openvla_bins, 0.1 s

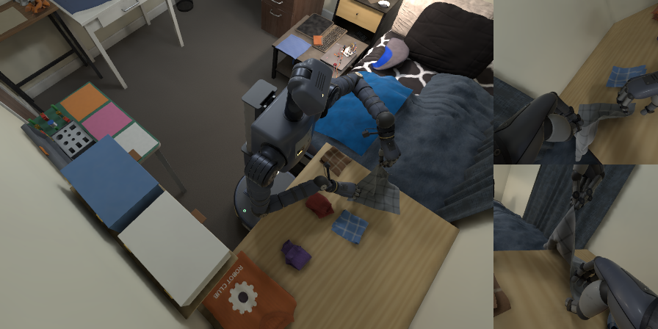R 538 135 1358, 47 32 82, 87 -2 -49, 30, tips 15 24 124, 21 69 125, 4 69 125, -13 70 121, -27 72 110. L 642 -2 1247, 8 55 83, -33 -77 54, 0, tips 14 -46 124, 22 -51 126, 5 -49 125, -12 -47 122, -27 -49 110. Base. Camera 1310, -3 -44 -90

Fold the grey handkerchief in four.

132 130 130 131 125 119 79 128 128 128 128 128 128 128 128 128 128 128 128 128 128 128 128 128 128 128 128 128 0 128 128 128 128 128 128 128 128 128 128 128 128 128 128 128 128 128 128
